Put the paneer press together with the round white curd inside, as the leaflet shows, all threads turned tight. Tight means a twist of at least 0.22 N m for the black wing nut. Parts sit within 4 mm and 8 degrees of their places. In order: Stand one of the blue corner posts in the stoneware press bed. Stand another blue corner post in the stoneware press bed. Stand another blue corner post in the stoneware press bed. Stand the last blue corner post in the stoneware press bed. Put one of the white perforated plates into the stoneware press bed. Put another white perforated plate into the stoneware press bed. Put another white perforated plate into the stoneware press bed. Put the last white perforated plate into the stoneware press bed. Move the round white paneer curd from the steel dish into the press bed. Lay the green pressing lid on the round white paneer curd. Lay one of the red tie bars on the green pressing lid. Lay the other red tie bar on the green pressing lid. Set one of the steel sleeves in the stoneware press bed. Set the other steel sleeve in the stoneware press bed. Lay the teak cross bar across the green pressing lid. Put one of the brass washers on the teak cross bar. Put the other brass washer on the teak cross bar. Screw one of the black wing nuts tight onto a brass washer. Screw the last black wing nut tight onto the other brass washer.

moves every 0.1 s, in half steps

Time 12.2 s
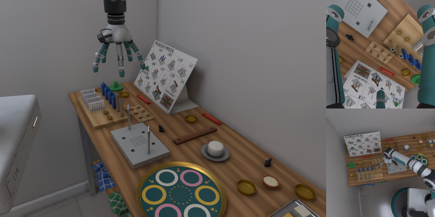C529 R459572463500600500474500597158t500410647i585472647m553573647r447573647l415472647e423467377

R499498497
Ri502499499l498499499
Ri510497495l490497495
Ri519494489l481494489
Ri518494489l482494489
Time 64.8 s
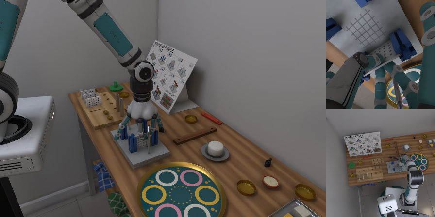C529 R484627428502600499550498413003t500493646i589471646m506508647r494509647l407470644e421488401

Rt499510494
Rt499510494
Rt499507496m494493495r505495497
R497498497t500502499m498497499r502498499
Rt500499500m500501500r500501500
R499498497
Rt500500499m500501499r499501499
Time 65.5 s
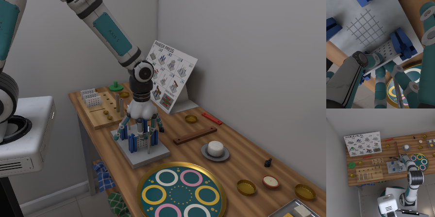C529 R484626428502600499550498413005t500491647i589471646m507509647r493509647l407470644e421488401

Rt500499499m501501499
Rt500497500m502502500r498502500
R499494497t500491500i508498496m504505500r497505500l493498496
R499490497t500489500i513496492m505507500r495508500l488496492
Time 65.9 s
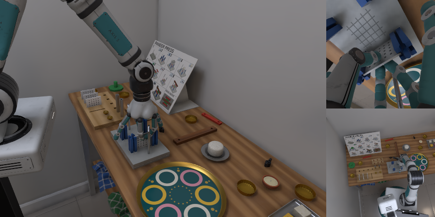C529 R484626428502600499550498413011t500488646i590470645m508511647r491512647l406469643e421488401

R499478497t500490500i513496492m505507500r495508500l485495489
R498458499i513496491r497505500l487496490
R490424509i512496491l491497492
R479400522i510497492l494498495
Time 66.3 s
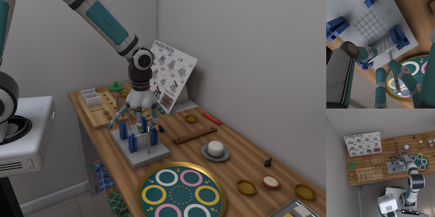C529 R483614430502600499550498413029t500478646i608465633m513518647r487518646l390464631e414485398

R457408550
R436434576
R424464591501500503500
R420486596i501500499
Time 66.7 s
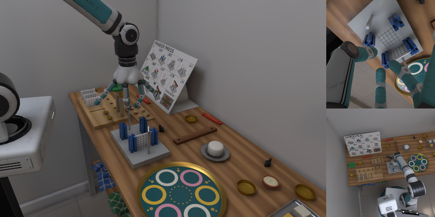C529 R469602447502600499550498413029t500478646i612464630m513518647r487519646l387463629e401482395

R419498599
R418500601
R418500601
R419500599
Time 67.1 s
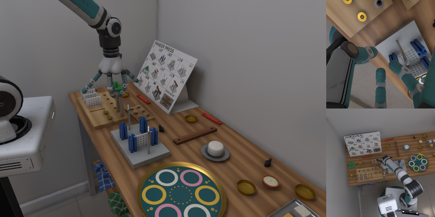C529 R451601469502600498550498413029t500478646i613464629m513518647r487519646l387463629e399482400

R417502599503498503500
R418500601
R418502601
R418504601
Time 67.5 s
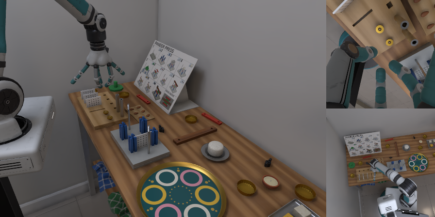C529 R433602490501600499551498414029t500478646i613464629m513518647r487519646l387463629e399484409

R419518598
R426538592
R442570572
R462594548503500503500
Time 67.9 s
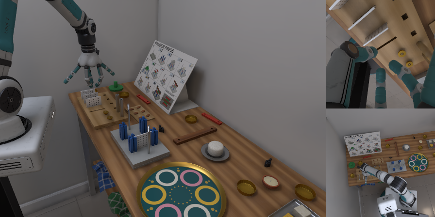C529 R418612508501600499551499414029t500478646i613464629m513518647r487519646l387463629e399490425

R481586523
R495560507
R499530497
hold
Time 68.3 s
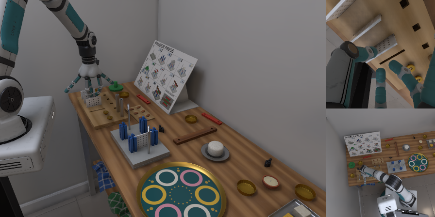C529 R417623510500600500551500414029t500478646i613464629m513518647r487519646l387463629e400495433

hold
R501500498
hold
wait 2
R501500498
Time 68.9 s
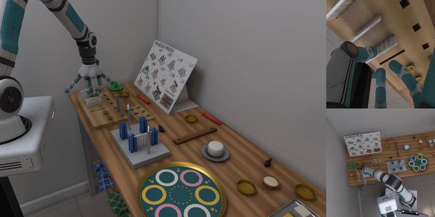C529 R417624510500600500551500414029t500478646i613464629m513518647r487519646l387463629e400495433

hold
hold
hold
R501510498t500503500m498497500r502498500
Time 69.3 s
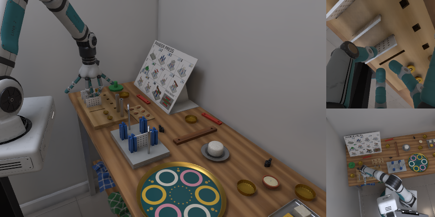C529 R417624510500600500551500414029t500478646i613464629m513518647r487519646l387463629e400495434

R499522497t500504500m497496500r502496500
R499526497498500499500t500504500m497496500r502496500
R499522497t500504500m497496500r503496500
R498516499t500504500m497496500r503496500
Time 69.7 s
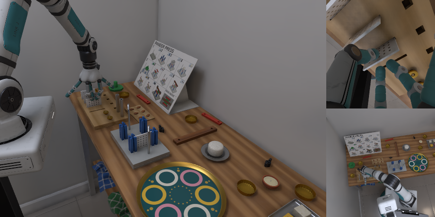C529 R417630510500600499551499414019t500483646i613464629m510514647r489514647l387463629e401497437

R499510497t500504500m497495500r503496500
R501508498t500504500m496495499r503496500
R501506498t500504500m496495499r503496500
R499504497t500504500m496495500r503496500
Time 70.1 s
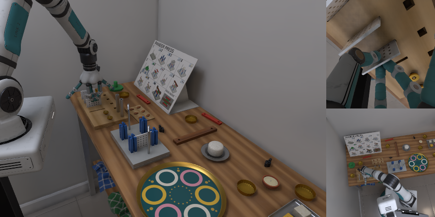C529 R417632510500600499551499414008t500488646i613464629m507509647r492510647l387463629e401498438

Rt500505500m497496500r503496500
Rt500505500m496495502r504495499
Rt500499500m497497501r505494502
Rt500502498m496496496r505495499
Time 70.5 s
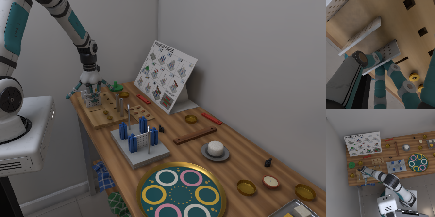C529 R417632510500600499551499414004t500489647i613464629m506507651r493508651l387463629e401498438

Rt500507496i497501503m494493493r505494494l502501502
R501496498t500512494i494502505m492491491r508492490l505502505
R501480498t500512494m491491492r508492491l507503506
R498458499500498500500t500511494i494502505m491489493l507502506
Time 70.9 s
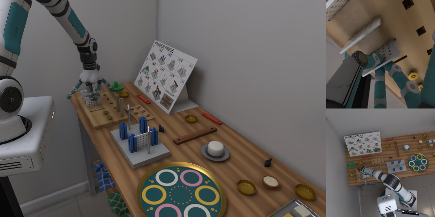C529 R417629510500600499551499414002t500492646i607465634m505507648r493507648l393465634e401498437

R498424499500482500500i494502505m491488493l506502505
R499394497500466500500i494502505l506502505
R499376497498458499500i494502504
R502372494496454499500i494502504
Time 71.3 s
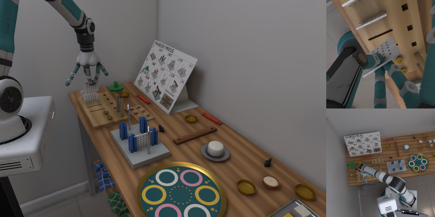C529 R417606510501600499571499429002t500492646i600468639m505506649r493507648l399467639e398491427

R518376481496452499500i493502504
R539390461496452499500i493502504l501500501
R565422437496452500500
R583454418496452500500i495502503
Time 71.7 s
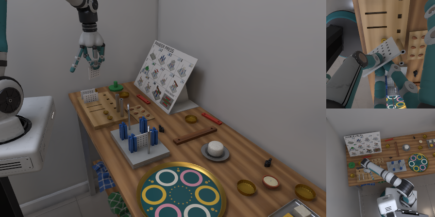C529 R428586500502600497591497460002t500492646i594470643m505506649r493507648l401468641e397485413

R592480411496452500500
R593494409496452500500
R595500408496452500500
R595500408496452499500
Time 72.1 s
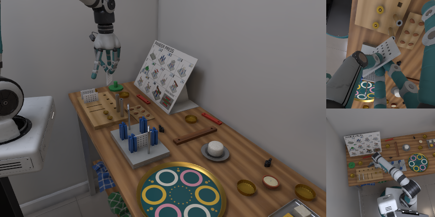C529 R449584481502600496600497495002t500492646i591471645m505506649r493507648l402468641e398483403

R595500408496452499500
R594500407494452500500
R595500408494452500500i499500500m491488491r508492493
R595504408496454500500
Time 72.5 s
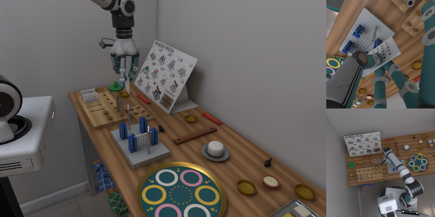C529 R467584464504600494596498526002t500492646i590471645m505506649r493507648l402468641e400482399

R593520409496458500500
R586540415496464500500
R568572436496478499500
R544596457
